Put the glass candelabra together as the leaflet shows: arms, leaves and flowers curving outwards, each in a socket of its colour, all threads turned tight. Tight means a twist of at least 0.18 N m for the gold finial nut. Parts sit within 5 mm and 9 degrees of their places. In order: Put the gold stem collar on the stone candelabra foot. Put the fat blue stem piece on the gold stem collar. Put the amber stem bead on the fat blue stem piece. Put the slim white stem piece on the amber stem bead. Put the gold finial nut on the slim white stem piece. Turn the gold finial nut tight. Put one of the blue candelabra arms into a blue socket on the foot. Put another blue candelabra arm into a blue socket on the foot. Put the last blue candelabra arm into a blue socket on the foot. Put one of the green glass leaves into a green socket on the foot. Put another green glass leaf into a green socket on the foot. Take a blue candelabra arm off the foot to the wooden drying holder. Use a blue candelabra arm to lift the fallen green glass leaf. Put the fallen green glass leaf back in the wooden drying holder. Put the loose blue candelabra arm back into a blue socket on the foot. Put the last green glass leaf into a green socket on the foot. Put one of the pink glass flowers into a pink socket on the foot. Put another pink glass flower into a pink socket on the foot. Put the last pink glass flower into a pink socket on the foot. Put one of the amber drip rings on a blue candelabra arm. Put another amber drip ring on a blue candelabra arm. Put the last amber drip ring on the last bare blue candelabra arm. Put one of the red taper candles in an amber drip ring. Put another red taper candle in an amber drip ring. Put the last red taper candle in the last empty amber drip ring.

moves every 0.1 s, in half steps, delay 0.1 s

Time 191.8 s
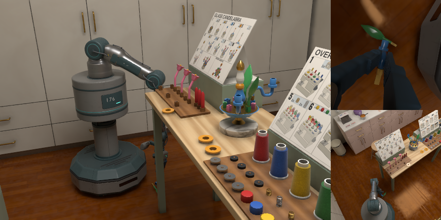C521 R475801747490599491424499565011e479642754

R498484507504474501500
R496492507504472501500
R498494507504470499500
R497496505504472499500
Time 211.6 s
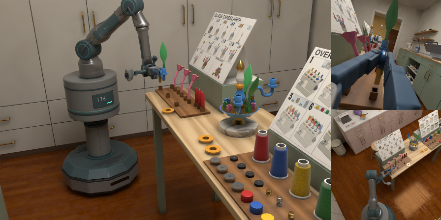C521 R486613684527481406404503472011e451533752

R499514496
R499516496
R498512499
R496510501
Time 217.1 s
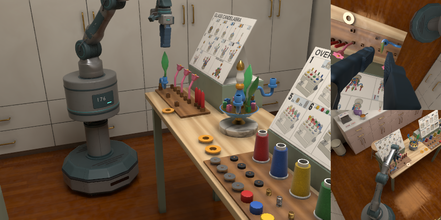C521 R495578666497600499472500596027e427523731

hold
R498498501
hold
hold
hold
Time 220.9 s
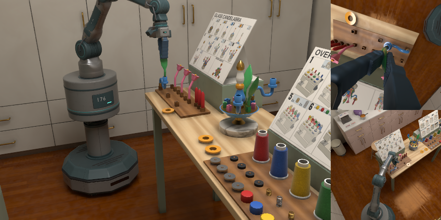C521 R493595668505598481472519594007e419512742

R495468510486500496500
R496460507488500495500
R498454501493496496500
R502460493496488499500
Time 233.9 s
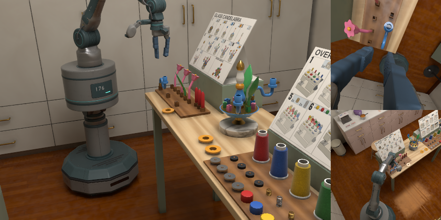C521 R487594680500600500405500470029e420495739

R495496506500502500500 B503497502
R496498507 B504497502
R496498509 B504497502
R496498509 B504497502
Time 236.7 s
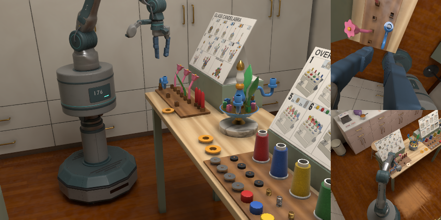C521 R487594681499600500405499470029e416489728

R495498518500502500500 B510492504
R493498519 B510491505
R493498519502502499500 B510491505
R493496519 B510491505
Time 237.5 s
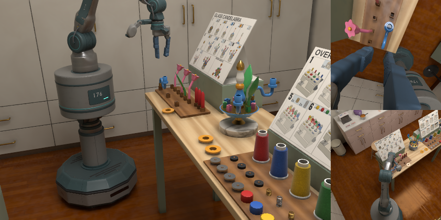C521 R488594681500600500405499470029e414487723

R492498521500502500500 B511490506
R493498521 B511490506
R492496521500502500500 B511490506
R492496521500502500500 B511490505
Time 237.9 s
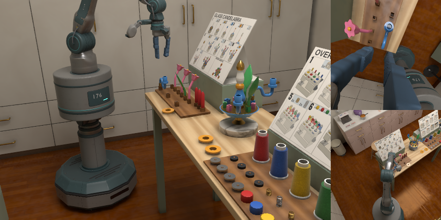C521 R488594681500600500405499470029e413485719

R492498521500502500500 B512490506
R492498521500502500500 B512490506
R492498523500502500500 B512490506
R492496523500504500500 B512489506
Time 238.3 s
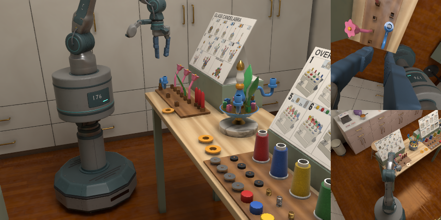C521 R488594681499600499405499470029e412484716

R492496523 B512489506
R492498521 B512489506
R490498524502502499500 B512489506
R491496526 B513489506
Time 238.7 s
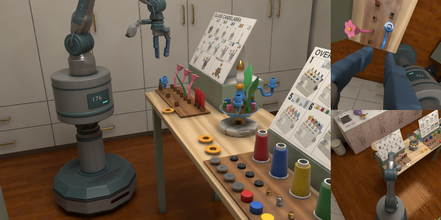C521 R488594681499600499405499470029e411483712

R492496523500504500500 B513489506
R492498523 B513489507
R490498524500502500500 B513489507
R490498524499502498500 B513488507
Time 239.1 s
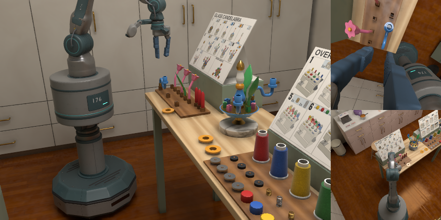C521 R488594681499600500405499470029e410483708

R491498526 B513488506
R491498526500504500500 B513488506
R493496525 B513489507
R493498525 B513488507
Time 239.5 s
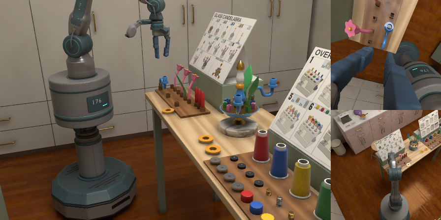C521 R488594681500600499404500471029e409482703

R491498526502502499500 B514488507
R488498524502504499500 B514488507
R490496524 B514488507
R491496526500502500500 B514488507
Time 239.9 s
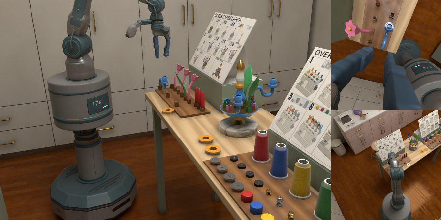C521 R488594681500600500404500470029e408481699

R491498526500502500500 B514488507
R491498526500504500500 B514488507
R491498527 B514487507
R491496526 B514487507
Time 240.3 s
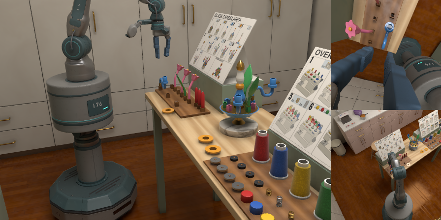C521 R488594681500600499404500471029e408480693

R491498526500502500500 B514487507
R491498526500504500500 B514488507
R491498526 B514488507
R491498526502502499500 B514488507
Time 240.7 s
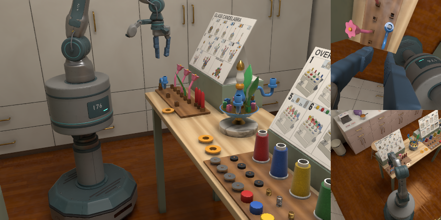C521 R488594681500600499405499470029e408480689

R489498526502502499500 B514487507
R489496526500504500500 B515487507
R489496528500504500500 B515487507
R491498527 B515487508
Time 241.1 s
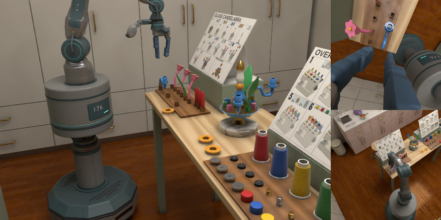C521 R488594681500600499404500471029e408480682

R491498527502502499500 B514487508
R491496526500502500500 B514487507
R491496526500504500500 B514487507
R489498526 B515487507
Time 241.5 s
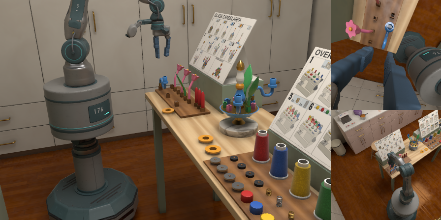C521 R488594681500600499405500470029e408479676

R491498526502504499500 B515488507
R491498526 B515488507
R491498527500502500500 B514487508
R489498528500502500500 B514487508
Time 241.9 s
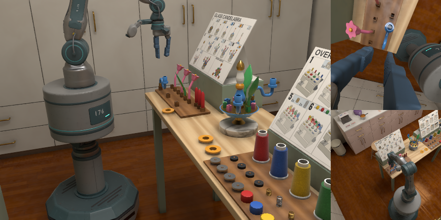C521 R489594681500600500404500470029e409479670

R489498526500504500500 B514487507
R491498526 B515487507
R491498526500502500500 B515487507
R491496526502502499500 B515487507
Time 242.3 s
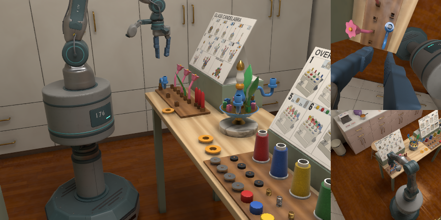C521 R489594682500600499404500470029e410479664

R491496526502504499500 B514488507
R491498526 B514488508
R489498526500502500500 B514487508
R489498526500502500500 B514487507
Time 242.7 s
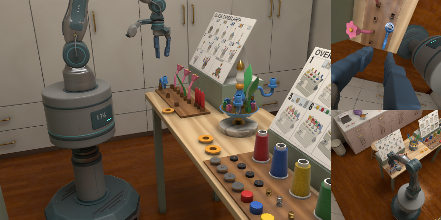C521 R489594682500600500405500470029e412479659

R490496524500504500500 B514487507
R491498526 B514488507
R493498525500502500500 B515488507
R491498526500502500500 B515488507
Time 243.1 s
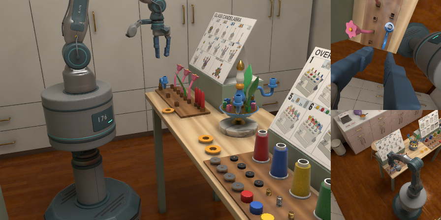C521 R489594682500600499405500470029e414479653

R491498526502504499500 B514487507
R489498526 B513487507
R490496524500502500500 B514488507
R493496525500502500500 B514488507
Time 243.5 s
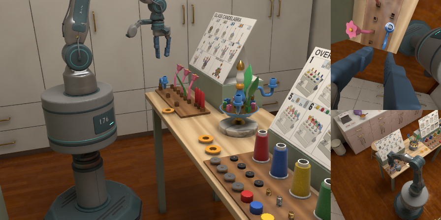C521 R488594682500600500404500470029e416479648

R495498524 B514488507
R490498524502504499500 B513488507
R488498524 B513488507
R491498526500502500500 B513488507
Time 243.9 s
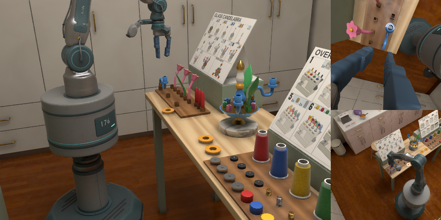C521 R489594682500600500404500471029e418480643

R492498523500502500500 B514488506
R492498523500502500500 B514488506
R492498523500504500500 B513489506
R490496524 B513489507
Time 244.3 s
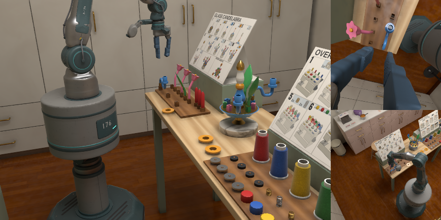C521 R489594682500600499404500470029e420480639

R490496524 B513489507
R492498521502502499500 B513488507
R492498521 B512489506
R492498523500504500500 B512489506
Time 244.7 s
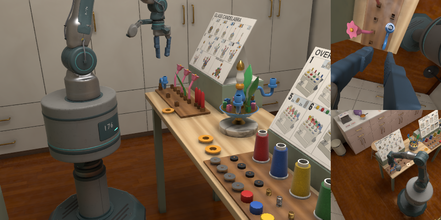C521 R489594682500600500405500470029e423480634

R492498523 B512489506
R492498523500502500500 B513489506
R492496521502502499500 B512490506
R492496521 B512490506
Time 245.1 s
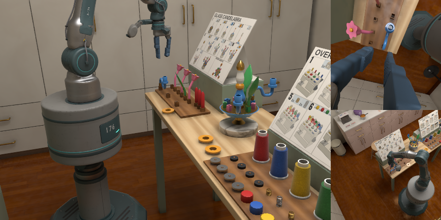C521 R489594682500600499404500470029e426481630

R490498522500502500500 B512489506
R491498519500502500500 B512489506
R493498519500504500500 B511490506
R492498521 B511490506
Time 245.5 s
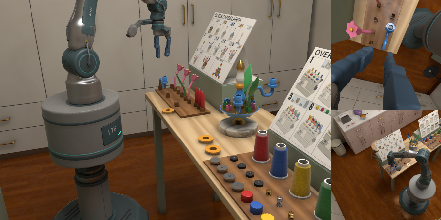C521 R489594682500600500405500470029e429481627

R492498521 B511490505
R493496519500502500500 B511490505
R492496517 B511491505
R493498519502502499500 B511491506
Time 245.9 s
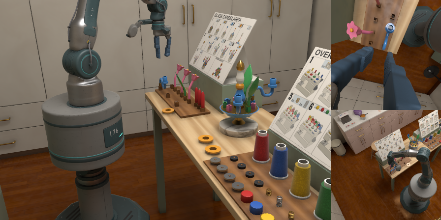C521 R489594682500600499404500470029e431482625

R493498519502502499500 B510491506
R493498519 B510491505
R491498519500502500500 B510491505
R492498517500502500500 B510491505
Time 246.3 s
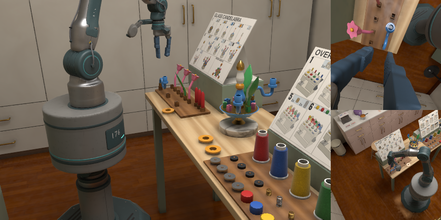C521 R489594682500600500405500470029e434482621

R494498516500502500500 B510491505
R494496516 B510492504
R494496516500502500500 B509492504
R492498515 B509492505
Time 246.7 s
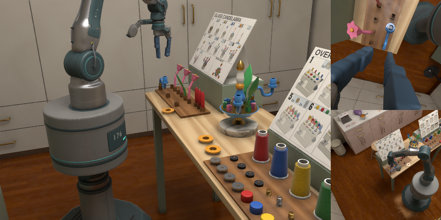C521 R489594682500600499405500470029e436483619

R490498515500502500500 B509492505
R492498515 B509492505
R496498514502502499500 B508492504
R496498514 B508493504
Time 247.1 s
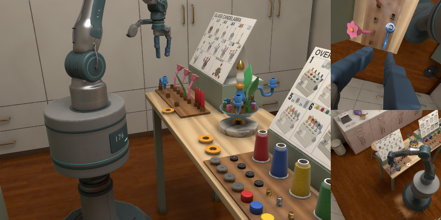C521 R489594682500600499405499470029e438484617

R494496514500502500500 B508493504
R494498514500502500500 B508493504
R493498512500502500500 B508493504
R493496512 B507494504
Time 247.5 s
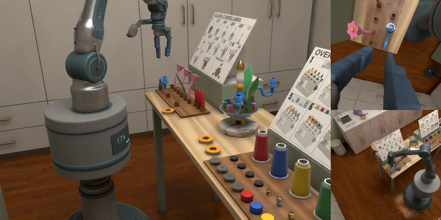C521 R489594682500600500404500470029e440484615

R493498512 B507494504
R495498512500502500500 B507494503
R495498510 B507494503
R495496512 B506494503
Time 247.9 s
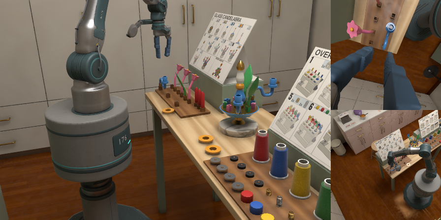C521 R489594682500600499404499471029e442485613

R493498512 B506494503
R495498510502502499500 B506494503
R496498507 B506495503
R496496507 B506495503
